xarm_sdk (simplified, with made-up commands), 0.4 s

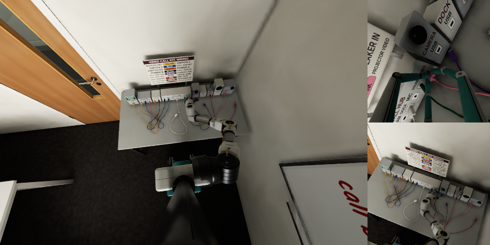R 749 -156 48, 80 -9 -59, -59 7 -81, 7, tips 0 -1 194, 14 4 198, -14 6 198. Base. Camera 29 -14 1203, 36 -4 -93, -13 -99 0
arm.set_servo_cartesian([748.5, -155.9, 48.0, -126.2, 0.1, -96.4])
arm.set_gripper_position(36)
arm.move_thumb(0.0, -1.0, 193.5)
arm.move_index(14.1, 4.3, 198.0)
arm.move_middle(-13.6, 5.6, 198.2)
base.move(0.0, 0.0, 0.0)

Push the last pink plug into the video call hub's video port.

arm.set_servo_cartesian([747.3, -156.6, 47.5, -125.9, 0.1, -96.5])
arm.set_gripper_position(39)
arm.move_thumb(0.0, -18.3, 198.7)
arm.move_index(13.7, 8.2, 197.6)
arm.move_middle(-13.7, 7.9, 197.9)
base.move(-0.1, 0.0, 0.0)
